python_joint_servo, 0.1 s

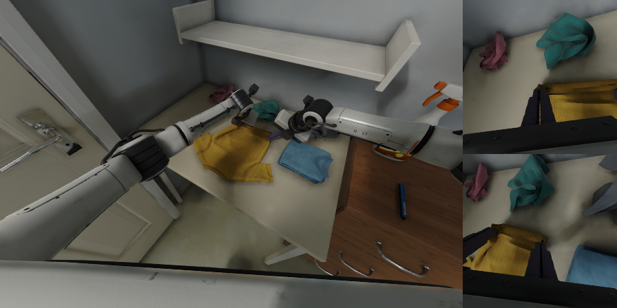R joints 76 38 -93 84 -113 47 -102, 634 -148 825, 47 26 -84, -31 -85 -43, 2. L joints 65 -4 -65 48 25 -65 28, 713 -5 840, 62 -1 -78, -32 -92 -24, 4. Torso joints 346. Base. Head 3 52. Camera 145 4 1309, 62 3 -78, 5 -100 0
right.servo_j([1.333, 0.666, -1.617, 1.466, -1.966, 0.828, -1.779])
right.gripper.move(0.002)
left.servo_j([1.131, -0.067, -1.129, 0.842, 0.435, -1.136, 0.496])
left.gripper.move(0.004)
torso.move(0.346)
base.move(0.000, 0.000, 0.000)
head.move(0.053, 0.899)

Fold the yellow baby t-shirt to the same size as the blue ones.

right.servo_j([1.324, 0.678, -1.611, 1.468, -1.954, 0.804, -1.799])
right.gripper.move(0.004)
left.servo_j([1.122, -0.083, -1.144, 0.824, 0.407, -1.129, 0.520])
left.gripper.move(0.000)
head.move(0.054, 0.898)
